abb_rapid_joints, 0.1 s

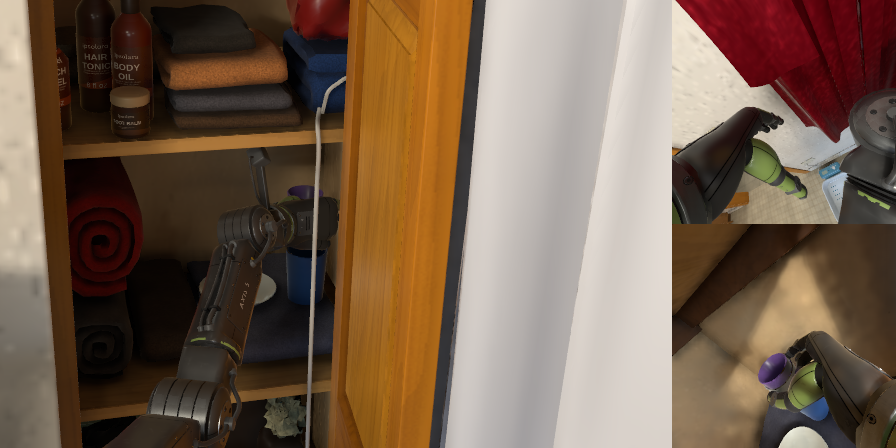R joints 69 27 7 47 -23 -48 103, 723 -612 206, 93 -13 -33, -14 -99 0, 36, tips 15 12 124, 15 80 126, 6 45 63, -10 42 56, -22 42 51. L joints 92 134 -14 126 141 -109 18, 71 364 283, 0 0 -100, -100 0 0, 96, tips 15 12 123, 21 -106 124, 4 -106 125, -13 -107 122, -28 -104 102. Torso joints 426. Camera -782 -198 923, 86 -27 -43, -27 -96 4
T_ROB_R: MoveAbsJ [68.8,27.0,6.8,47.1,-23.5,-48.0,102.5], vmax, fine, tool0;
T_ROB_R: g_MoveTo 35.7;
T_ROB_R: Set_thumb [14.9,11.7,124.4];
T_ROB_R: Set_index [14.9,80.1,125.7];
T_ROB_R: Set_middle [6.0,44.7,62.7];
T_ROB_R: Set_ring [-10.5,42.2,56.1];
T_ROB_R: Set_little [-22.0,41.8,50.9];
T_ROB_L: MoveAbsJ [92.4,133.9,-14.0,126.4,140.8,-109.1,18.1], vmax, fine, tool0;
T_ROB_L: g_MoveTo 96.0;
T_ROB_L: Set_thumb [15.0,12.0,123.1];
T_ROB_L: Set_index [21.1,-105.6,124.2];
T_ROB_L: Set_middle [4.0,-106.2,125.3];
T_ROB_L: Set_ring [-12.6,-106.9,121.5];
T_ROB_L: Set_little [-28.2,-104.4,102.2];
Set_torso [426.1];

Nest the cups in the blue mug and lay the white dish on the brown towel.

T_ROB_R: MoveAbsJ [68.6,27.1,6.9,46.5,-23.5,-47.2,102.8], vmax, fine, tool0;
T_ROB_R: g_MoveTo 20.7;
T_ROB_R: Set_thumb [16.0,23.4,123.4];
T_ROB_R: Set_index [16.0,67.6,124.5];
T_ROB_R: Set_middle [6.0,44.5,62.9];
T_ROB_R: Set_ring [-10.6,42.2,56.6];
T_ROB_R: Set_little [-21.4,41.3,51.2];
